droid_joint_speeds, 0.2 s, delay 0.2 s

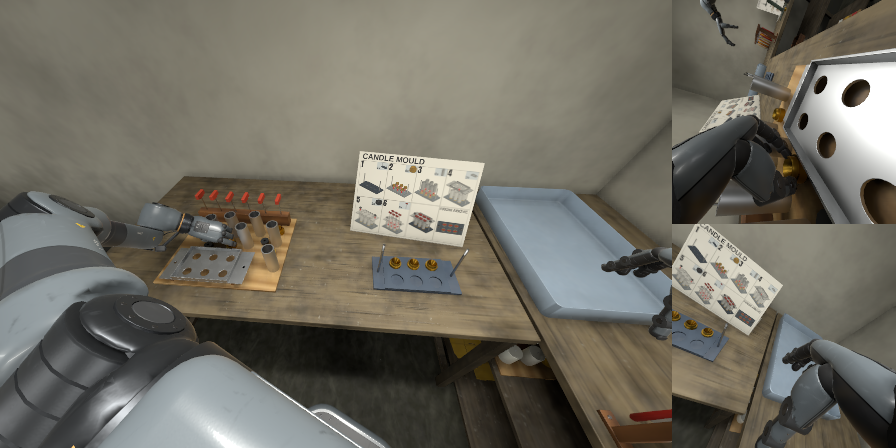R joints 2 89 6 130 73 -66 35, 515 -329 297, 0 -1 -100, 99 15 -1, 96, tips 17 -13 122, 29 106 123, 6 107 125, -18 107 121. L joints 27 90 -94 57 21 67 6, 419 619 39, 49 2 -87, -24 96 -11, 13, tips 15 -26 123, 25 -67 124, 6 -45 64, -14 -42 57. Torso joints 629. Base. Head 27 45. Camera 123 37 646, 63 32 -70, 46 -89 0

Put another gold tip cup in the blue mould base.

[-0.05, -0.01, 0.07, 0.02, 0.00, -0.01, 0.00, 0.00, 0.000, 0.000, 0.000, 0.000, 0.000, 0.000, 0.000, 0.000, 0.000, 0.000, 0.000, 0.000, 0.18, 0.17, -0.18, 0.23, 0.05, -0.05, -0.03, 1.00, 0.000, 0.000, 0.000, 0.000, 0.000, 0.000, 0.000, 0.000, 0.000, 0.000, 0.000, 0.000, -0.001, 0.000, 0.000, 0.00, 0.00, 0.00]
